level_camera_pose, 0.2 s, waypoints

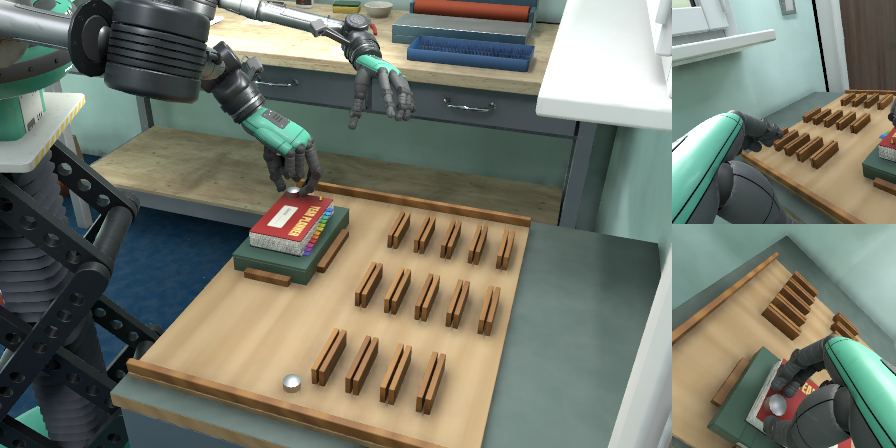R -73 493 942, 3 100 -2, 96 -4 -29, 25, tips 15 27 125, 24 66 125, 6 67 126, -10 40 63, -21 39 57. L 64 443 1108, -11 78 -62, -59 45 67, 96, tips 15 12 123, 21 -106 124, 4 -106 125, -13 -107 122, -28 -104 102. Base. Camera 580, 0 52 86, 100 0 0
R482623485503600498596496471025t500500500i500500500m500500500r500500500l500500500 L516611527489578438441545567096t500500500i500500500m500500500r500500500l500500500 B500500500

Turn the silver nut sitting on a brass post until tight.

R482623485503600500599497515025r500500502l500500502
